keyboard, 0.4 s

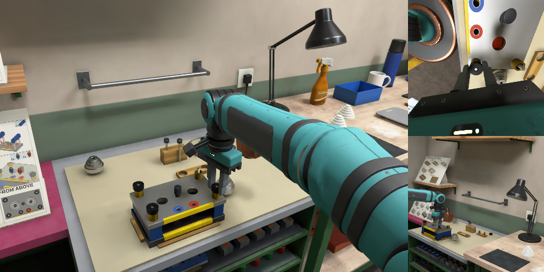R 52 484 660, 0 100 0, -68 0 73, 29. Camera 601, 2 45 89, 100 -4 0

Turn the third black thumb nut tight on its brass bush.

> q8 x29
